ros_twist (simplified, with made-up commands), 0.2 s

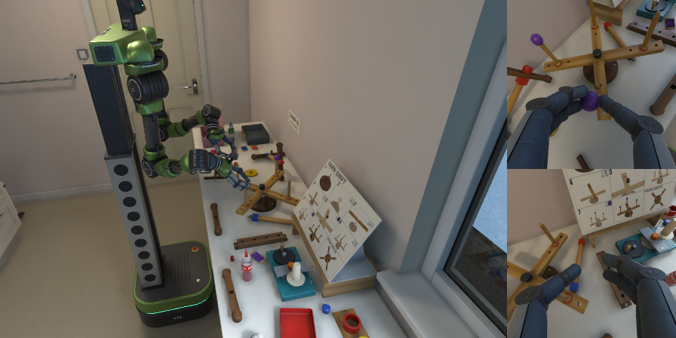R 418 -416 271, 73 -23 -64, -31 -95 -1, 27, tips 0 -22 145, 12 22 147, -12 22 146. L 408 -84 238, 55 -43 -72, -78 -58 -25, 15, tips 0 16 144, 12 -13 146, -12 -19 146. Base. Camera 206 -1499 996, 19 84 -51, 97 -23 -2

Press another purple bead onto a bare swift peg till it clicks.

right_twist: {linear: {x: 0.000, y: 0.000, z: 0.000}, angular: {x: 0.00, y: 0.00, z: 0.00}}
right_gripper: {position: 0.027}
right_thumb: {thumb_x: 0.000, thumb_y: 0.000, thumb_z: 0.000}
right_index: {index_x: 0.000, index_y: 0.000, index_z: 0.000}
right_middle: {middle_x: 0.000, middle_y: 0.000, middle_z: 0.000}
left_twist: {linear: {x: 0.004, y: -0.011, z: 0.000}, angular: {x: 0.00, y: 0.00, z: 0.00}}
left_gripper: {position: 0.001}
left_thumb: {thumb_x: 0.000, thumb_y: 0.000, thumb_z: 0.000}
left_index: {index_x: 0.000, index_y: 0.000, index_z: 0.000}
left_middle: {middle_x: 0.000, middle_y: 0.000, middle_z: 0.000}
cmd_vel: {linear: {x: 0.000, y: 0.000}, angular: {z: 0.00}}
